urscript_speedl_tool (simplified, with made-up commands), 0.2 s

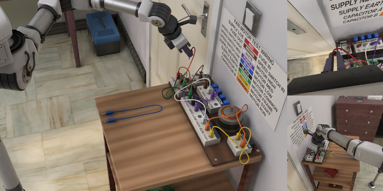R 166 843 1160, 52 84 18, 33 1 -94, 10. Base. Camera 1802, 0 68 74, 100 1 0

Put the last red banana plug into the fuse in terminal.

speedl(in_tool([-0.015, 0.029, 0.169, -0.10, 0.39, 0.12]), a=5)
rq_move(254)
set_base([0.000, 0.000, 0.00])
